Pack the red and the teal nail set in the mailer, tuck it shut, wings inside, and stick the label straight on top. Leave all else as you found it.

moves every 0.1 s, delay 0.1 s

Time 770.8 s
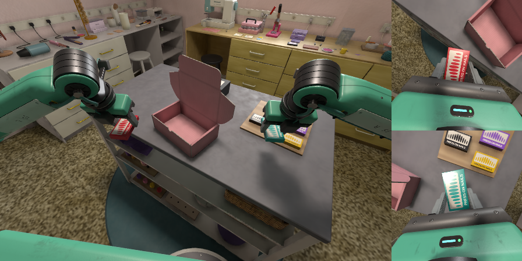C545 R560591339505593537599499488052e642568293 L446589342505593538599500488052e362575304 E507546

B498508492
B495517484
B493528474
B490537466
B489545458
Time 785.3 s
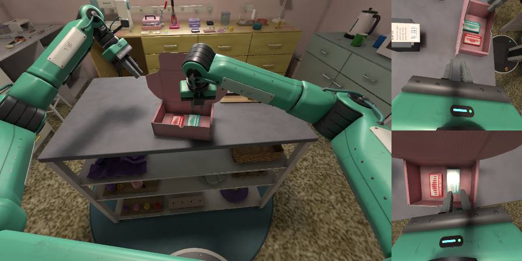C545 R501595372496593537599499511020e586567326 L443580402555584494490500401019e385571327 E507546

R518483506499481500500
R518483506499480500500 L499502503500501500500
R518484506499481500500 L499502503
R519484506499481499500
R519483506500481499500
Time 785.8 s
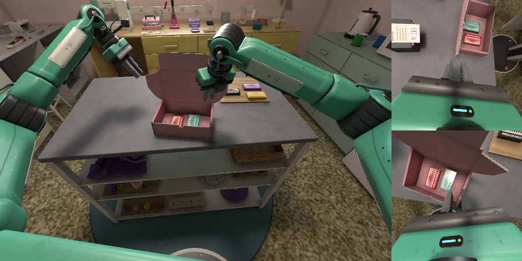C545 R511585375484593533589500545020e598563322 L443580403554584493489500401019e385571327 E507546

R518484505500481500500
R519483506499481500500
R519484506499481500500
R519483506499480500500 L499502503
R519484505499480499500
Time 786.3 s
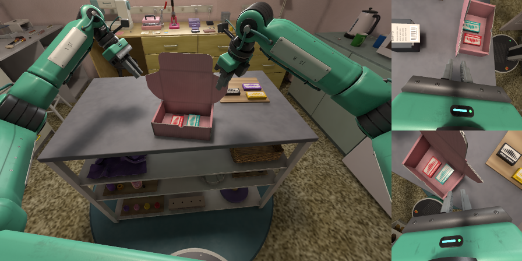C545 R522575377474593525568499573020e606560319 L443580403554584493489500401019e385571327 E507546

R519483505500481499500
R518484506500481500500
R516486508499481500500
R510492515499481499500 L499502503
R502499522499481499500
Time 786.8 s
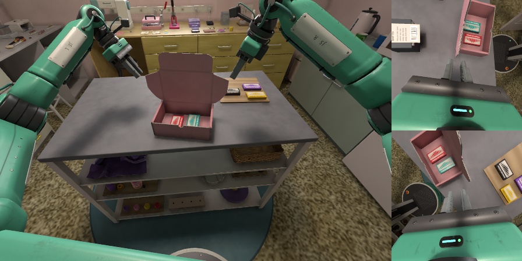C545 R531566380468594514539500592020e608557317 L443580403554584494489500401019e385570328 E507546

R494506529500480499500
R491510532500482500500
R493508522500489500500
R497504509500496500500
hold
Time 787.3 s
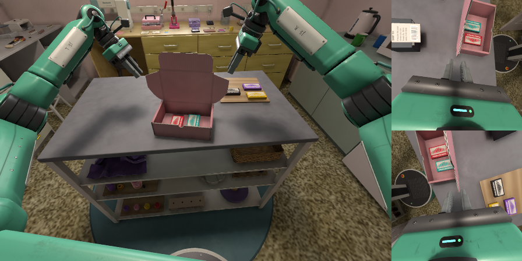C545 R530568391466594504511500599020e597555322 L443580403554584493489500401019e386570327 E507546

hold
hold
R498502503
hold
hold
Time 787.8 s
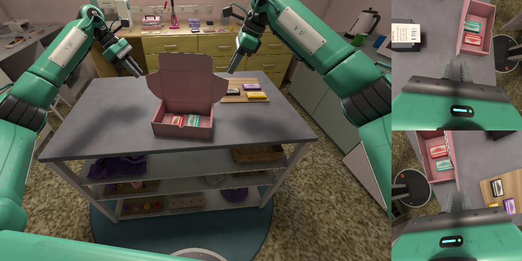C545 R529568392466594504511500599020e596555322 L443580403554584493489500401019e385570327 E507546

hold
R496514505 L508511501501501500500
R492527507500500499489 L517520500501501501490
R490533506 L519526500
R491528505 L515524500
R493520503 L510518500
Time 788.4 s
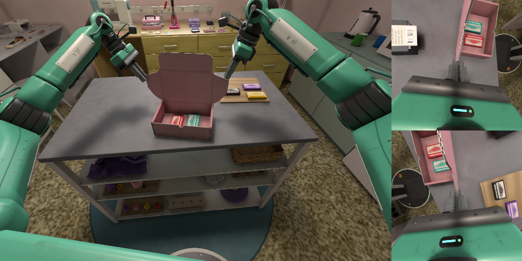C545 R527577393466594504511500599007e595559323 L449586402553584494488500401008e386574327 E507546

R495512502 L506510501
L501505501
R499503502
L499502502
R498501502500500500493 L499502502500500499493
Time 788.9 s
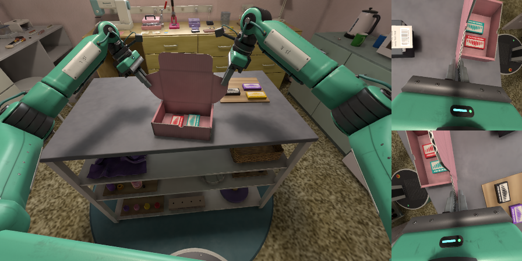C545 R525582393467594504511500599007e595562323 L452591402553584494488501401008e386576327 E507546

hold
L499502502
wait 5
L500501502
hold
L500501502500500500500
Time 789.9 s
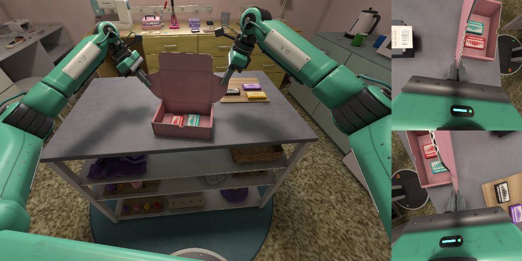C545 R525582393467594504511499599002e595562323 L452591402554584494488500401002e386577327 E507546

hold
hold
R498502499500508500500 L500502498500492500500
R497502497500516500500 L501502495500484500500
R496501495500519500500 L501501493500481500500
R495501495500519500500 L501502493500482500500
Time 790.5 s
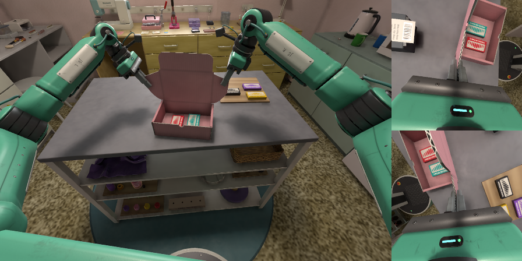C545 R525582392467594510526499597002e597562322 L452591400554584502503500400002e383578325 E507546

R495502495499519500500 L502503494500481500500
R494502496499519500500 L502502494500481500500
R494502496500519500500 L503502494500481500500
R494502496500519500500 L503502494500481500500
R493502496500520500500 L504502494500481500500
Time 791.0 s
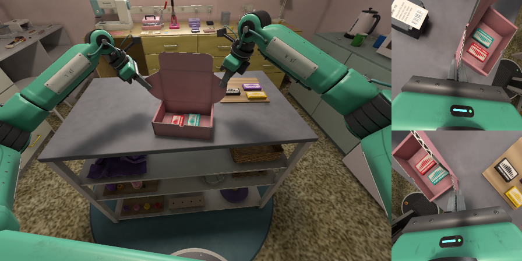C545 R524582389472594520557499582002e601563321 L453591396551584521537501407002e374580318 E507546

R493502496499519500500 L504502494500481500500
R493502497499519500500 L504503494499481500500
R492502497500519500500 L505502495499481500500
R492502498500519500500 L505502496500481500500
R492502498500519500500 L505502496500481500500
